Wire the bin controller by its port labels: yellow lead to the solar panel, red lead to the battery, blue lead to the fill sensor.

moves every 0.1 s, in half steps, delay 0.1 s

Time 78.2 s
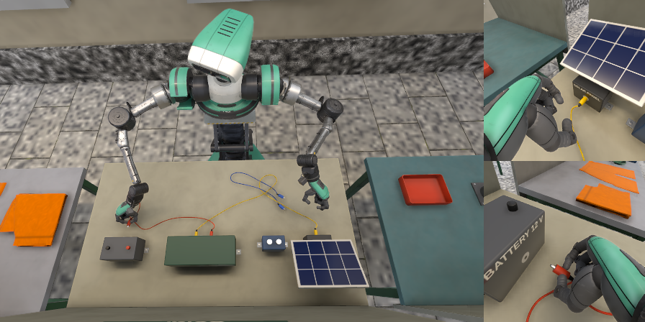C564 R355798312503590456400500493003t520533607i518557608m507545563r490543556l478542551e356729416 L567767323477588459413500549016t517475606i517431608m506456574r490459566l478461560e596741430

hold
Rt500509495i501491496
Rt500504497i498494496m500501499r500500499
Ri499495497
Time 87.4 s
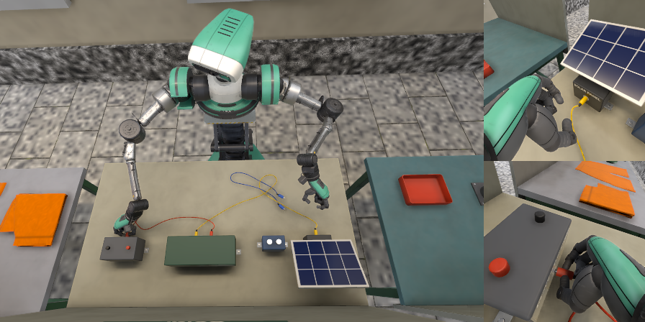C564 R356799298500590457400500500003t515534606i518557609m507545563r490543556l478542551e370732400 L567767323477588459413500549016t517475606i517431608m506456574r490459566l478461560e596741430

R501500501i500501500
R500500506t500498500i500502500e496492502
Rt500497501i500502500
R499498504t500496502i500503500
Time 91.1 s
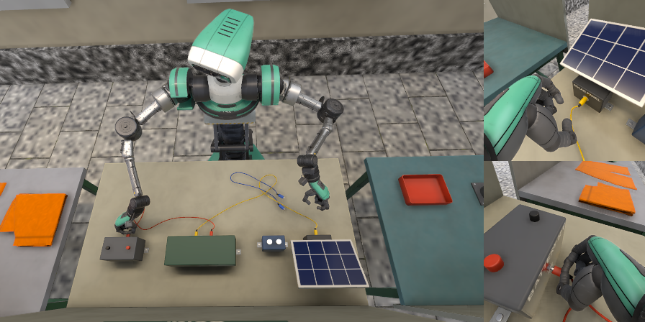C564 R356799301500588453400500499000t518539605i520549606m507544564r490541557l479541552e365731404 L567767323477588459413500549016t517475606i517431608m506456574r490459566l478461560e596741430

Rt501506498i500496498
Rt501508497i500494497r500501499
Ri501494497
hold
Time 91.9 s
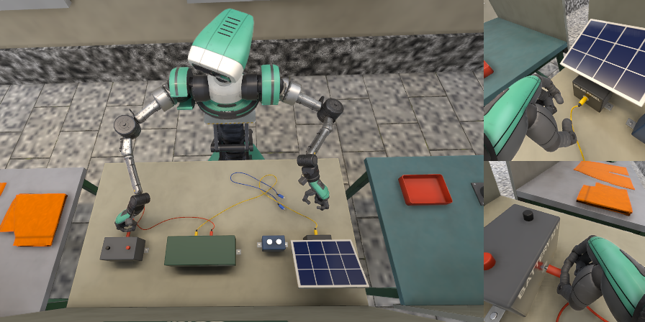C564 R356798305500588453400500500000t517539606i519550607m507544563r490542556l478541551e363730407 L567767323477588459413500549016t517475606i517431608m506456574r490459566l478461560e596741430

R499478605t499487502i498515501r500499504l500499503
R499478608m500500505l500500502
R502480599t500498499i500502500m500500502r500500502l500500502
R501484582t500500499
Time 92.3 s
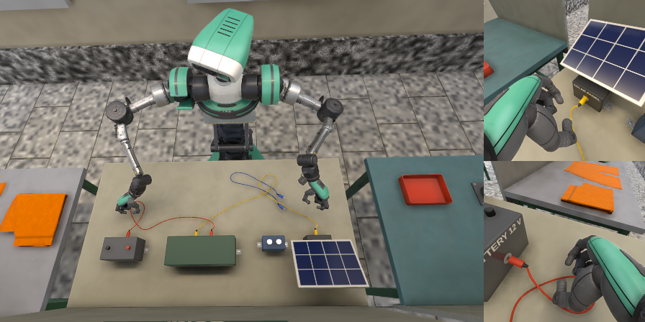C564 R356793326500588453400500500016t517525607i517568608m506543573r490541563l479540556e351728425 L567767323477588459413500549016t517475606i517431608m506456574r490459566l478461560e596741430

R501488558r500500502l500500502
R500494530r500500502
hold
hold
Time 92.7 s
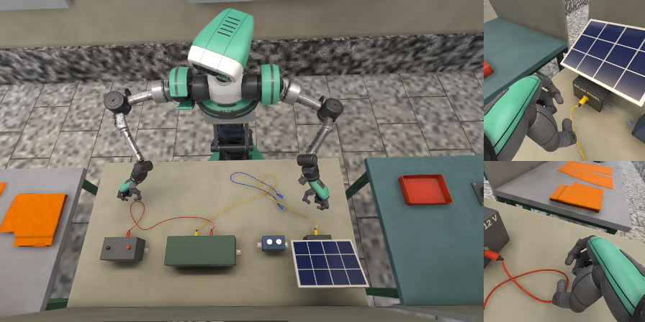C564 R356791339500588453400500500016t517525606i518568608m506543574r490541565l478540559e347727437 L567767323477588459413500549016t517475606i517431608m506456574r490459566l478461560e596741430

Rl501499501
R500500492
R500502467
R499506445e516498447
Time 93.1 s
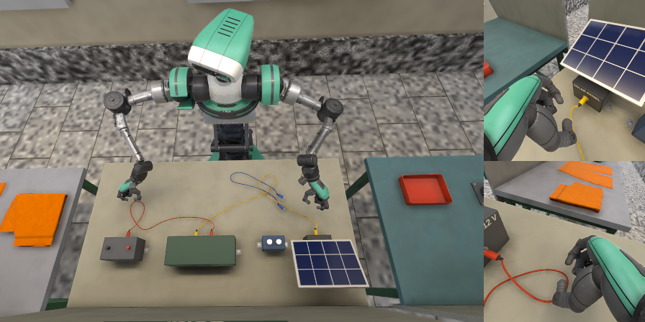C564 R356791338500588453400500500016t517525606i518568608m506543574r490541566l479539560e347727436 L567767323477588459413500549016t517475606i517431608m506456574r490459566l478461560e596741430

R501510428e523496434
R501508419
R501508419
R499508421
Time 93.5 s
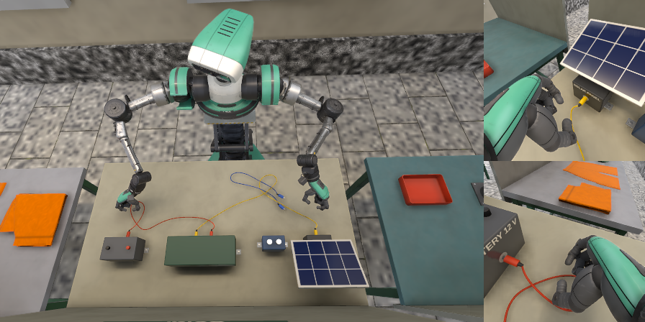C564 R356793324500588453400500500016t517525606i518568608m506543574r490541566l479539560e352727423 L567767323477588459413500549016t517475606i517431608m506456574r490459566l478461560e596741430

R499512424
R500512432
R500510446
R501508463
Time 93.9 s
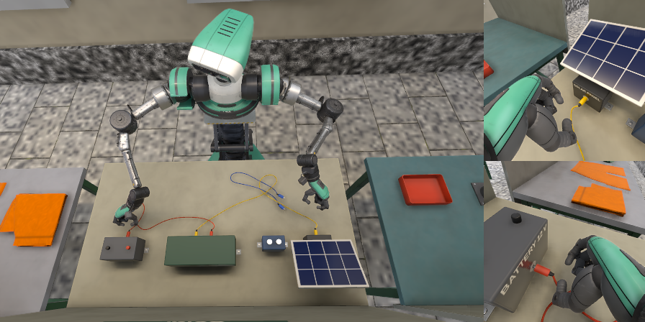C564 R356795308500588453400500500016t517525606i518568608m506543574r490541566l479539560e360729410 L567767323477588459413500549016t517475606i517431608m506456574r490459566l478461560e596741430

R499504483
hold
hold
hold
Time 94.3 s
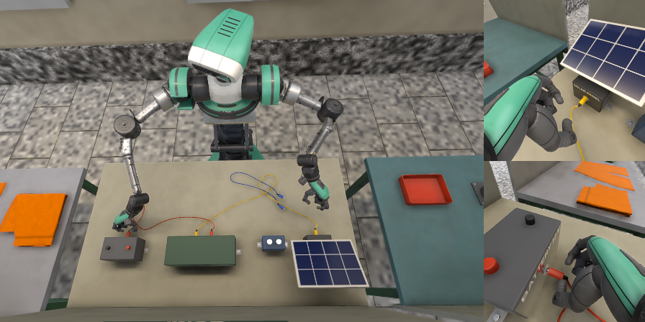C564 R356796303500588453400500500016t517525606i518568608m506543574r490541566l479539560e364730406 L567767323477588459413500549016t517475606i517431608m506456574r490459566l478461560e596741430

R500510492
R499520483t501503500i500497500
R501524484t501505500i500495500e519506482
R501518490i500495500
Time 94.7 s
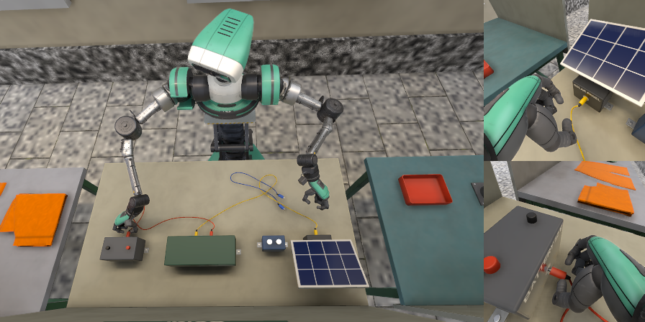C564 R356799301500588453400500500015t517526606i518568608m506543574r490541566l479539560e365732404 L567767323477588459413500549016t517475606i517431608m506456574r490459566l478461560e596741430

R500510497t500503500i500495500
R500504500i501495500
Rt500502500i501495500
Rt500502500i501495500
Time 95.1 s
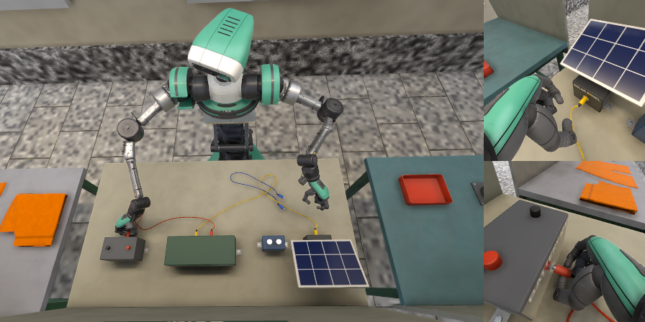C564 R356801300500588453400500500007t518531607i518561608m506543574r490541566l479539560e367732402 L567767323477588459413500549016t517475606i517431608m506456574r490459566l478461560e596740430

Rt500503500i500497500
Rt500501498i500497498
R500496500t501506496i501493495m500500497r500500497l500500498
R500492497t501511494i502489493
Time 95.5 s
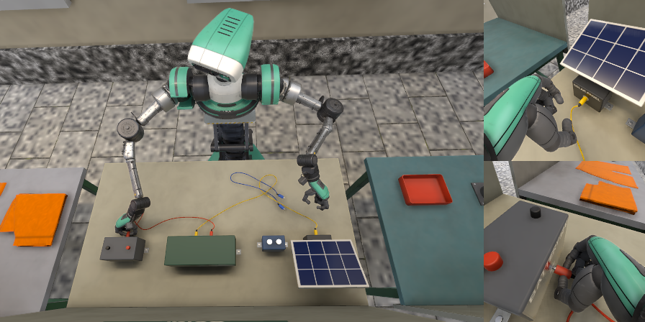C564 R356801300500588453400500500004t517532607i518559608m506543574r490541566l479539560e367732402 L567767323477588459413500549016t517475606i517431608m506456574r490459566l478461560e596740430

Rt501511495m500500497r500500497l501500497
Rt501511495i502488494m500500497r500500497l501501497
Rm500500497r500500497
Rm500500497r500500497l500500498
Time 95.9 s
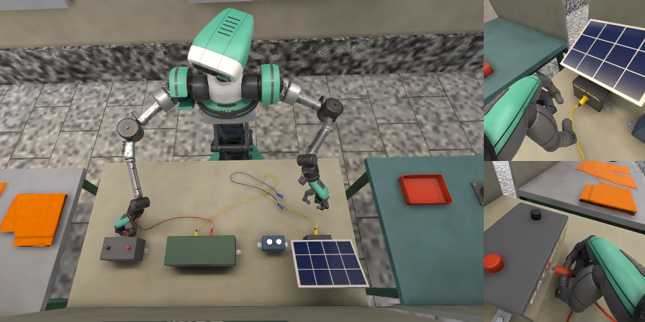C564 R356800299500588453400500500002t517534605i518558607m506543570r490541562l479539556e367732402 L567767323477588459413500549016t517475606i517431608m506456574r490459566l478461560e596740430

Rt502513494i503486492m500500497r500500497l500500498
R501498493t503516492i504483490m500500497l500500498
R502500489500502500500t503516491i504483489m500500497r500501497l500501498
R504500487t504517491i504482489m500500497l500501498
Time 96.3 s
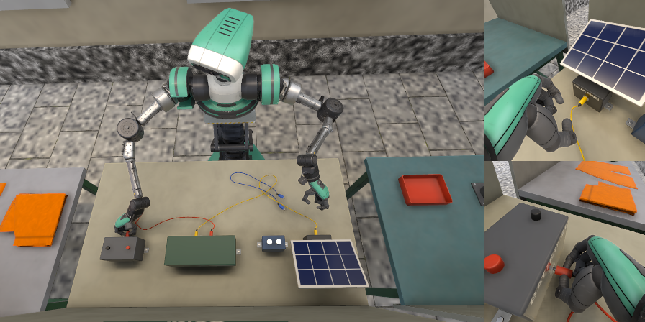C564 R356800299500588453400500500002t516534606i518558608m506543566r490540559l479539554e368732402 L567767323477588459413500549016t517475606i517431608m506456574r490459566l478461560e596740430

R505500486500502500500m500501498
R506500481500502500500r499501499l500501499
R506500478
R506498481499500499500
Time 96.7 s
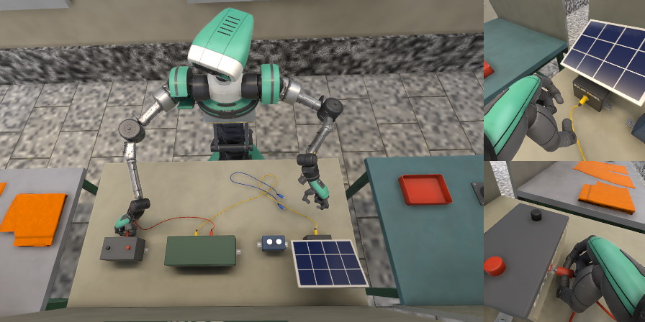C564 R356800299499588453400500502002t515534606i518557607m506544563r490542557l479541552e369733401 L567767323477588459413500549016t517475606i517431608m506456574r490459566l478461560e596740430

Rt505517490m500501499r500501499l500501499
hold
hold
R512496484503502500500
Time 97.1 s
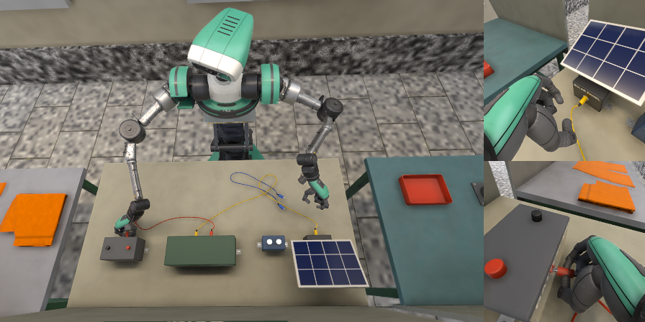C564 R356800298499588453400500503002t514535605i518558607m506545562r490543556l478542551e370733400 L567767323477588459413500549016t517475606i517431608m506456574r490459566l478461560e596740430

R515496484503506500500
R515496484503504500500
R513498482
hold
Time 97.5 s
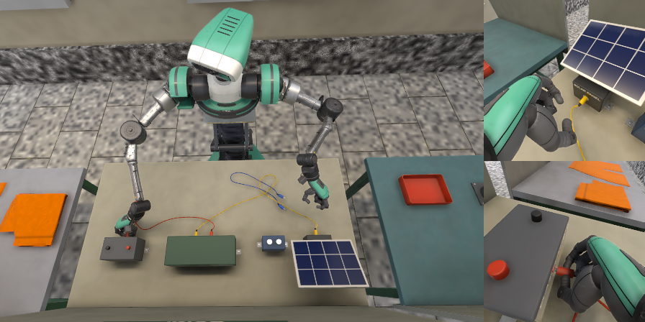C564 R356800298497589454400500506002t515535605i518558608m506545562r490543556l478542551e371733399 L567767323477588459413500549016t517475606i517431608m506456574r490459566l478461560e596740430

hold
R504498493t505515492i504483490
R499500499500500500500t504513493i503485491
R499500501t504512494i503486493
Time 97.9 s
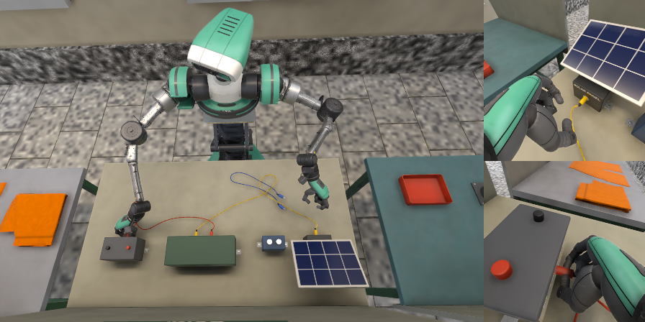C564 R356800298497589455400500506002t515535605i518558608m506545562r490543556l478542551e372733399 L567767323477588459413500549016t517475606i517431608m506456574r490459566l478461560e596740430

R500500503t503511494i502487493
Rt502510495i502488494
R500500500
Rt501510495i498489493
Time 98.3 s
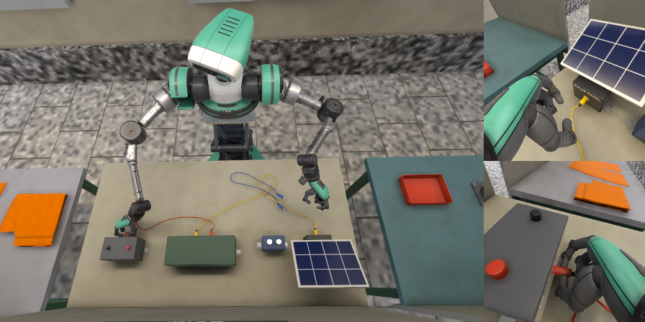C564 R356800298497589455400500507003t517534606i523558609m506545562r490543556l478542551e371733399 L567767323477588459413500549016t517475606i517431608m506456574r490459566l478461560e596740430

Ri502489494
Rt502509495
hold
hold
R497498503i502490494
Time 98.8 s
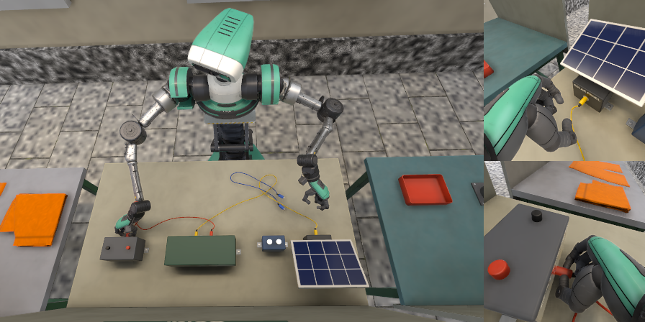C564 R356800298497589455400500506003t517534606i518558608m506545562r490543556l478542551e371733399 L567767323477588459413500549016t517475606i517431608m506456574r490459566l478461560e596740430

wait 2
R499500501t501507496i502492496
Rt500502499i500497499
Rt500499500i500501500
Rt500499500
Rt500498500i500502499
Rt500497500
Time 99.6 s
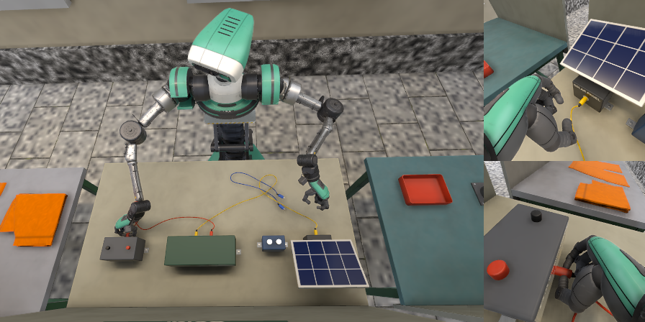C564 R356800298497589455400500506005t516532607i518559608m506545562r490543556l478542551e371733399 L567767323477588459413500549016t517475606i517431608m506456574r490459566l478461560e596740430

Rt500494501i499507500m500499502r500499502l500499501
Rt500492500i499509500m500499506r500497503
Ri499507500r500498506l501498505
Rt500499499m500500506r500499504l501499503
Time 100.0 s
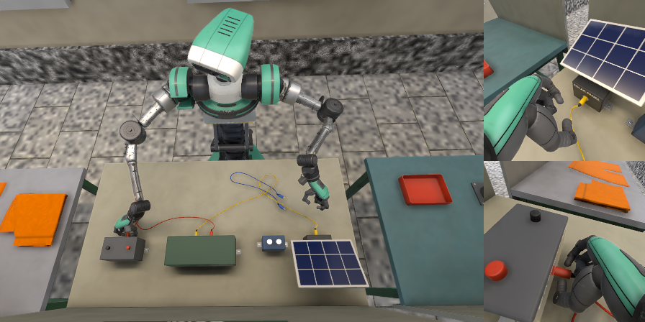C564 R356800298497589455400500507016t516525607i517567608m506544566r490541558l478541552e370733400 L567767323477588459413500549016t517475606i517431608m506456574r490459566l478461560e596740430

R500494503m500500506r500500503l501499506
R500472524m500499505r500500502
R502446551498498496500r500500502l500499504
R517436573498498490500r500500502l500500502e435462568
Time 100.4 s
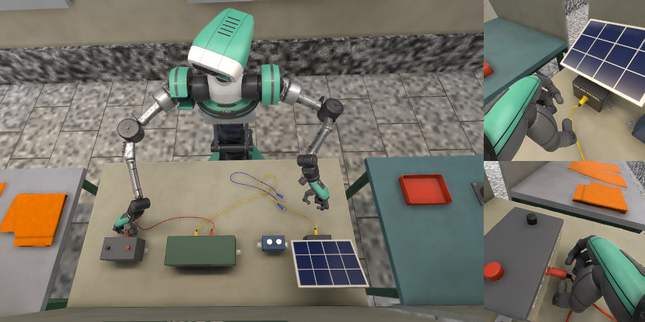C564 R356797302497589455400500506016t517525606i517569608m506543573r490540563l479539558e368732401 L567767323477588459413500549016t517475606i517431608m506456574r490459566l478461560e596740430

R542442582499498486500m500500501r500500502l500500501e442466572
R578464560501498484500r500500502e471482538
R610486528501498484500e499494501
R628498506501496484500r500500501e519500474
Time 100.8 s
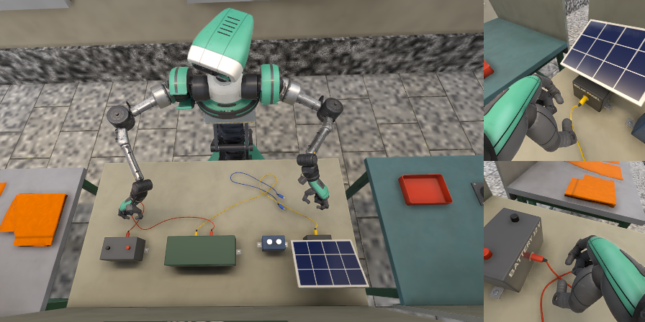C564 R368787316506588453401510505016t517525606i517569608m506543574r490540565l478539559e357725414 L567767323477588459413500549016t517475606i517431608m506456574r490459566l478461560e596741430

R630500500501496484500e527500465
R630500500499498486500e533502457
R629500501499498486500e539504454
R627500500499498486500e543504456
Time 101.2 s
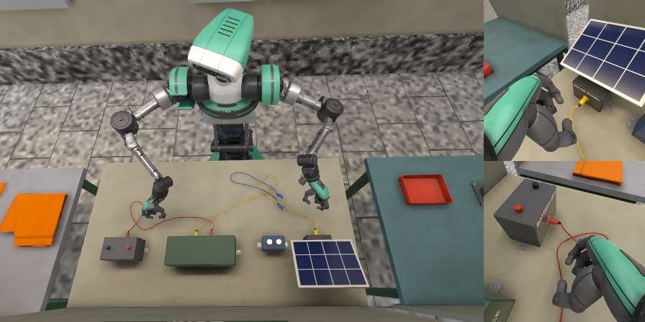C564 R396787316516587453402520503016t517525606i517569608m506543574r490540566l478539559e363726407 L567767323477588459413500549016t517475606i517431608m506456574r490459566l478461560e596741430

R626498499499498486500e547504454
R627502500499498486500e553508454
R627502500499496486500e557510455
R626498499499498486500e563508458
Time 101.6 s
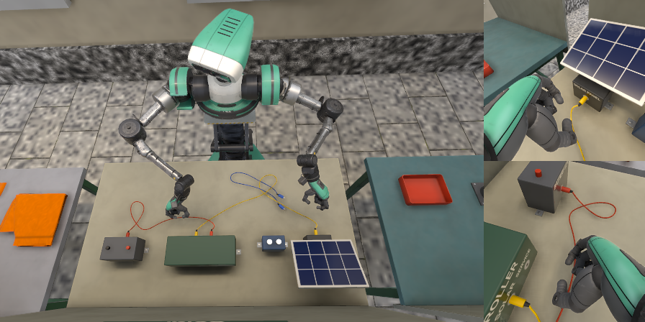C564 R423787316526584453405530502016t517525606i517569608m506543574r490540566l478539559e373727397 L567767323477588459413500549016t517475606i517431608m506456574r490459566l478461560e596741430

R624502497499498486500e568510459
R615512481499498489500e577514460
R600524462499498489500e585520464
R564530450e571520476
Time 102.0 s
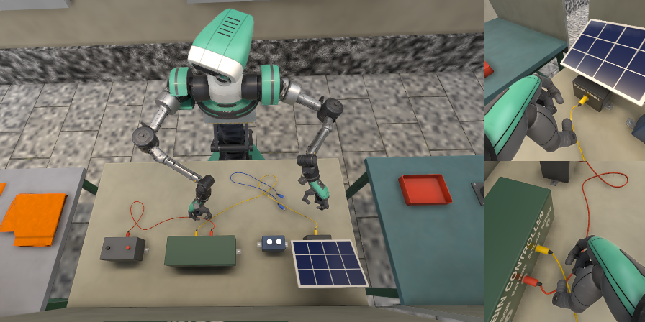C564 R449788313534582453408538500016t517525606i517569608m506543574r490540566l478539559e388729387 L567767323477588459413500549016t517475606i517431608m506456574r490459566l478461560e596741430

R527532449e550516486
R503522467
R497506486
hold
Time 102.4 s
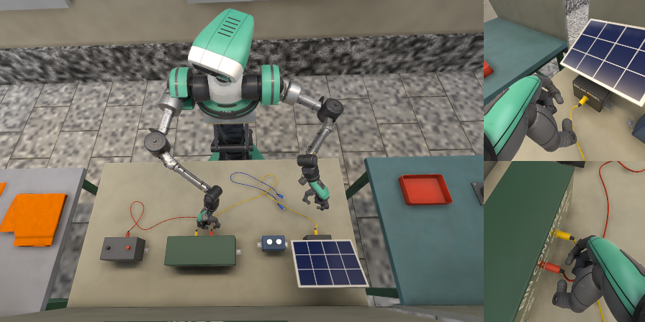C564 R456794305536581453409540500016t517525606i517569608m506543574r490540566l478539559e400733384 L567767323477588459413500549016t517475606i517431608m506456574r490459566l478461560e596741430

hold
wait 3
R499500499
hold
hold
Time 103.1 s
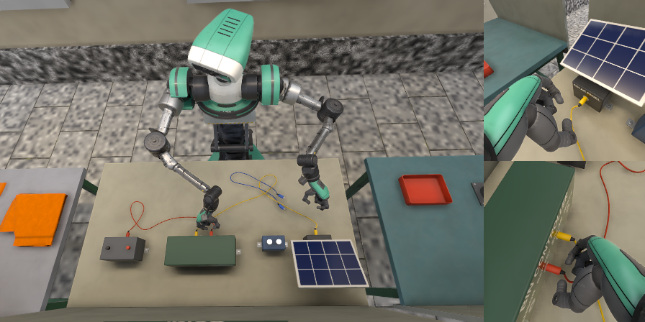C564 R455794305536581453409540500016t517525606i517569608m506543574r490540566l478539559e400733384 L567767323477588459413500549016t517475606i517431608m506456574r490459566l478461560e596741430

R501514487
R500530476t501502500i501497500
R500532476t501505500i501495500
R499522483i501495500
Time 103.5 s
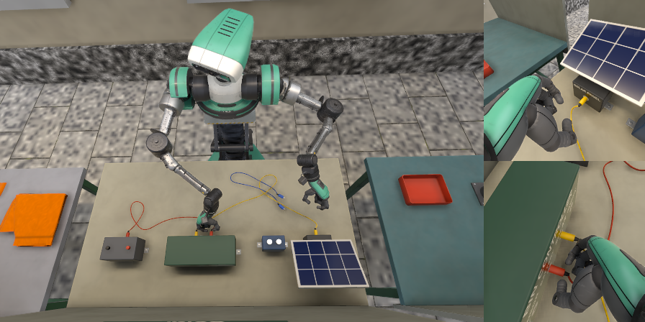C564 R456797302536581453409540500015t517526606i517568608m506543574r490540566l478539559e403734383 L567767323477588459413500549016t517475606i517431608m506456574r490459566l478461560e596741430

R500510494i500495500
Ri500495500
R499500501t500501500i500495500
Rt500502500i501495500
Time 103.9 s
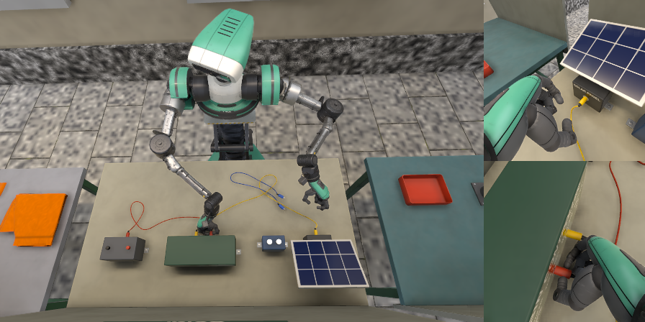C564 R456800300536581453409540500007t518530606i518562608m506543574r490540566l478539559e405736383 L567767323477588459413500549016t517475606i517431608m506456574r490459566l478461560e596741430

Rt500504500i501495500
Rt500499500i500497500
R500498494t501505498i501495497m500500499r500500499l501500499
R501498490t501511495i502490493m500500497r500500497l501500497
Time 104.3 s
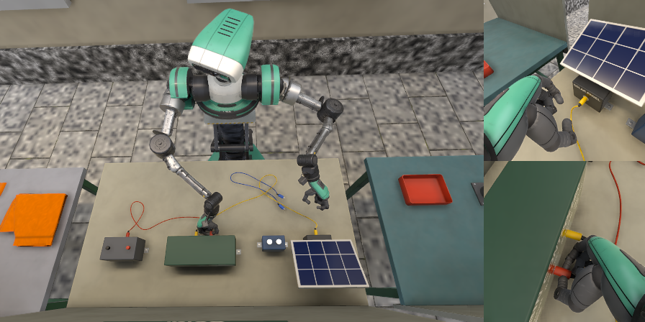C564 R455800300536581453409540500004t517531607i518558609m506543574r490540566l478539559e405736383 L567767323477588459413500549016t517475606i517431608m506456574r490459566l478461560e596741430

Rt502516492i503486490
R500498494t502514493m500500497r500500497l500500497
R500498494t503515493i503485491m500500497r500500497l500500498
Rm500500497l500500498
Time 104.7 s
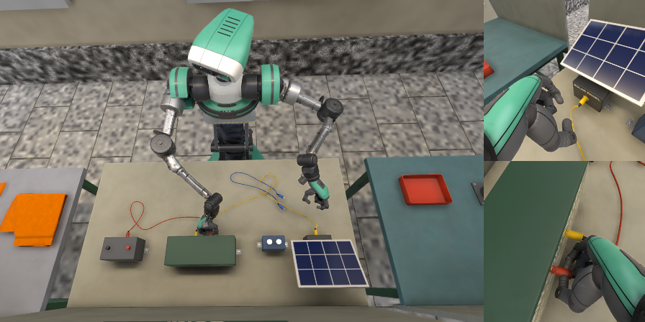C564 R456800299536581453409540500002t517534606i519557608m506543571r490540563l479539556e406736383 L567767323477588459413500549016t517475606i517431608m506456574r490459566l478461560e596741430

Rt503516492i504483490m500500497r500500497l501501498
R500500492t503517491i504482489m500500497l501501498
R502500489500502500500t503517490i504482488m500500497r500501497l500501498
R502500486m500500497l500500498
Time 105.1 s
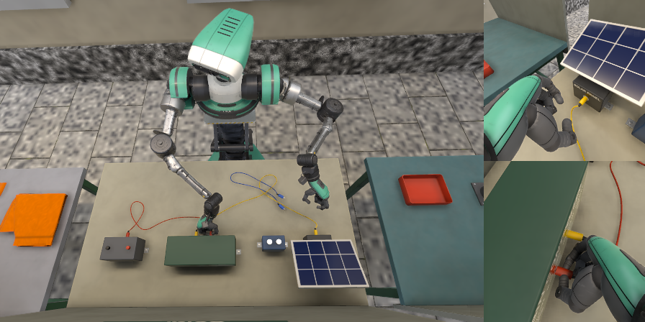C564 R456800299536581453409540500002t516534606i518557608m506543567r490540559l479540554e406736383 L567767323477588459413500549016t517475606i517431608m506456574r490459566l478461560e596741430

R504500484499502499500
Rm500501498r499501499l500501499
hold
R501500487500500500500
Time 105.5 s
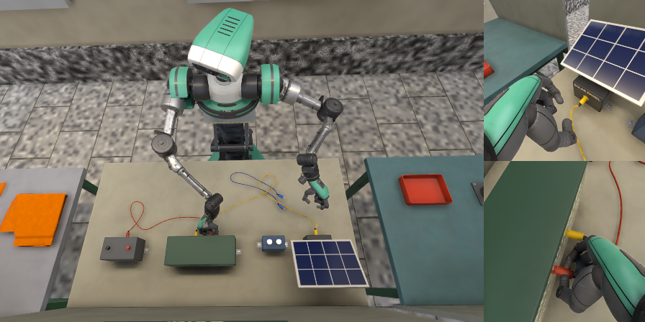C564 R456800299535580452409541501002t516534605i518558608m506544564r490541557l479541552e407736383 L567767323477588459413500549016t517475606i517431608m506456574r490459566l478461560e596741430

Rm500501499r500501499
Rt505515492i504483489
R498498493t504513494i503485491r500502499l500500499
R497498497t504511495i503486492
R496498502i503487493
R497498503t503510495i502488493
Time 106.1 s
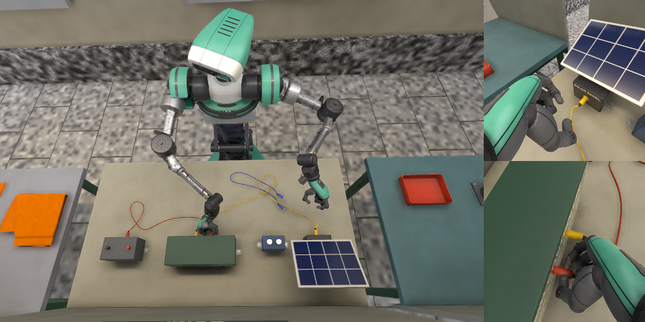C564 R456800299535580452409541501003t516534606i518558608m506545563r490543556l478542551e406736383 L567767323477588459413500549016t517475606i517431608m506456574r490459566l478461560e596741430

R497498503t503510495
Ri502489494
Rt502509495
Ri502490494
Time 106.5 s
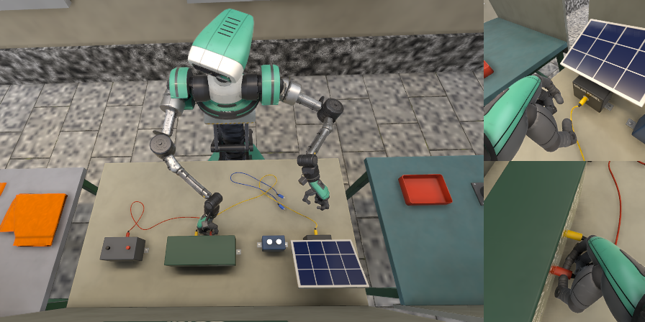C564 R456800299535580452409541501003t517534606i518557608m506545563r490543556l478542551e405736383 L567767323477588459413500549016t517475606i517431608m506456574r490459566l478461560e596741430

Rt502507497i502492496
Rt501502499i501497499
R499498499t500499500i500501500
Rt500499500
Rt500498500i499502499
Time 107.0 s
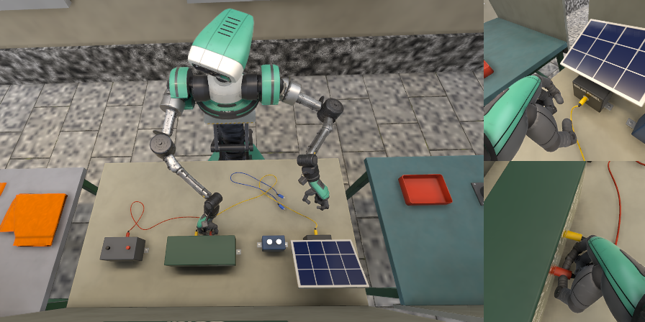C564 R455799299535581452409541501005t517532607i519559609m506545563r490543556l478542551e405736383 L567767323477588459413500549016t517475606i517431608m506456574r490459566l478461560e596741430

Rt500497499i499502499
Rt500494499i499507499m500499502r500499501l500499501
Rt500492500i499509500m500499505r500499502l501497503
Rt500496500i499507500m500500506r500498506l500499504
Rm500500506r500499504l501499503
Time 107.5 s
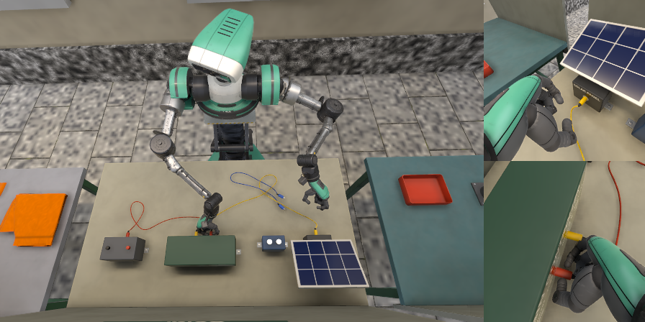C564 R455799299535580452409541501014t517526606i518565608m506544565r490542557l478540552e405736383 L567767323477588459413500549016t517475606i517431608m506456574r490459566l478461560e596741430

R497496503t500501500i500503500m500500506r500497504l501500505
R498474523m500499505r500498504
R498446547499498501500i500503499l500500503e455468505
R495432577500494506500i500501500l500500502e441460511
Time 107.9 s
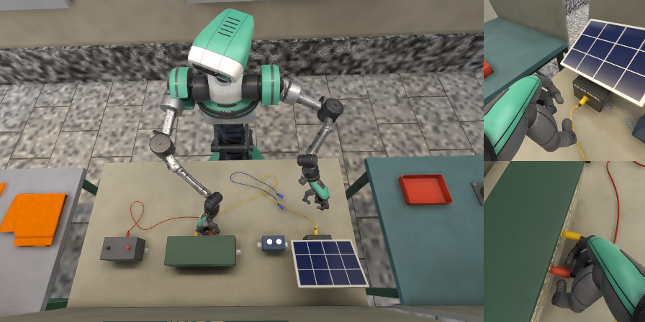C564 R455798301535581452409541501017t517525606i517569608m506544573r490539563l479539557e404735383 L567767323477588459413500549016t517475606i517431608m506456574r490459566l478461560e596741430

R489436598501488514500i500499500r500501501e437462516
R469462602500480524500r500501501e433470523
R445496593499472534500r500501501e435480527
R438514571497472536500
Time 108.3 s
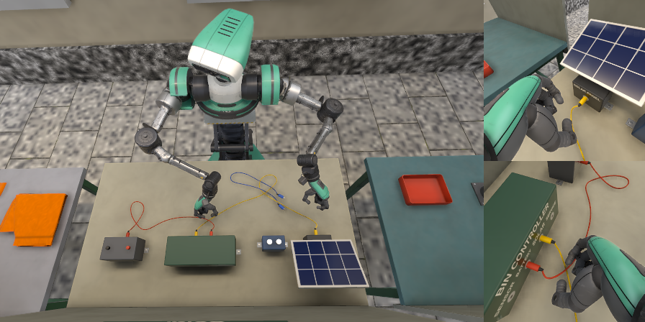C564 R452786319531583454405531493016t517525606i517569608m506543574r490540565l479539559e390728387 L567767323477588459413500549016t517475606i517431608m506456574r490459566l478461560e596741430

R446522551497478530500
R469514528498486517500
hold
hold
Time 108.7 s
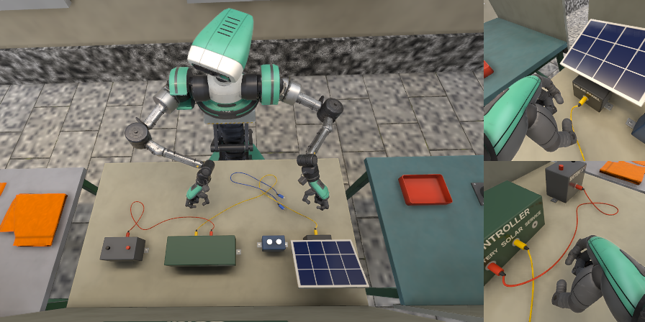C564 R441789331521587456403511476016t517525606i517569608m506543574r490540566l479539559e380726391 L567767323477588459413500549016t517475606i517431608m506456574r490459566l478461560e596741430

R500500500
hold
B500505504
B499514512
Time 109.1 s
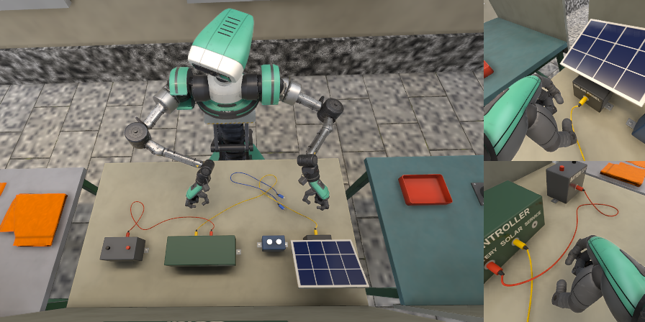C564 R440789331521588456403511476016t517525606i517569608m506543574r490540566l479539559e380726392 L567767323477588459413500549016t517475606i517431608m506456574r490459566l478461560e596741430

B498524522
B497534531
B497542538
B496548542
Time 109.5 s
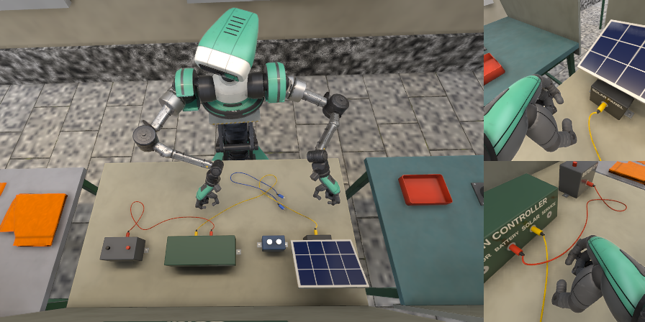C564 R457789330524588458405511470016t517525606i517569608m506543574r490540566l479539559e394726387 L584767329480588458410500544016t517475606i517431608m506456574r490459566l478461560e607741438

B496551545
B495552547
B495551546
B496548543
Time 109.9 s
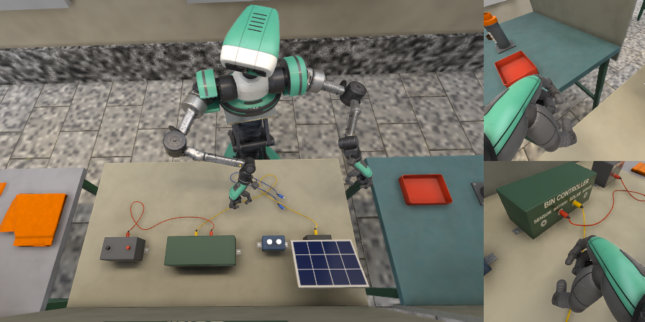C564 R497789331529588461410511458016t517525606i517569608m506543574r490540566l479539559e426726380 L623767348485588456405500532016t517475606i517431608m506456574r490459566l478461560e631741458

B497543538
B497535532
B498526524
B499515514
